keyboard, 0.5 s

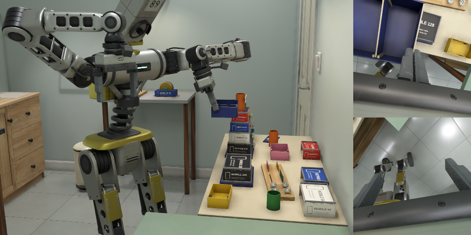R -177 201 1203, 0 100 0, -71 0 -70, 110. L 140 308 1531, 34 94 -6, -17 0 -99, 1. Base. Camera 577, 0 22 98, 100 2 0

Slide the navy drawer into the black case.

L> a56 f94 s39 e1 x1
